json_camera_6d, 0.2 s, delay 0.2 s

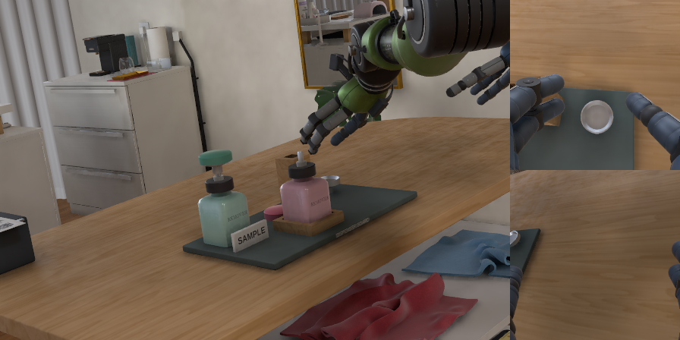R 383 -140 1526, -69 56 46, 53 -3 85, 126, tips 0 -75 146, 12 74 147, -12 74 147. L 117 -51 1434, -52 64 57, 67 -11 73, 54, tips 0 36 146, 12 -35 147, -12 -34 146. Base. Camera 407, -14 -96 -23
{"right": {"position": [0.383, -0.140, 1.526], "rotation": [-0.485, -0.831, 0.272, 0.533, -0.034, 0.846], "gripper": 0.126, "thumb": [0.000, -0.075, 0.146], "index": [0.012, 0.074, 0.147], "middle": [-0.012, 0.074, 0.147]}, "left": {"position": [0.117, -0.051, 1.434], "rotation": [-0.531, -0.759, 0.377, 0.671, -0.105, 0.734], "gripper": 0.054, "thumb": [0.000, 0.036, 0.146], "index": [0.012, -0.035, 0.147], "middle": [-0.012, -0.034, 0.146]}, "base": [0.000, 0.000, 0.000]}

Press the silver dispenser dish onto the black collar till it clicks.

{"right": {"position": [0.383, -0.141, 1.526], "rotation": [-0.487, -0.830, 0.272, 0.533, -0.035, 0.846], "gripper": 0.126, "thumb": [0.000, -0.075, 0.146], "index": [0.012, 0.074, 0.147], "middle": [-0.012, 0.074, 0.147]}, "left": {"position": [0.122, -0.020, 1.441], "rotation": [-0.457, -0.816, 0.355, 0.699, -0.082, 0.710], "gripper": 0.054, "thumb": [0.000, 0.036, 0.146], "index": [0.012, -0.035, 0.147], "middle": [-0.012, -0.035, 0.146]}, "base": [0.000, 0.000, 0.000]}
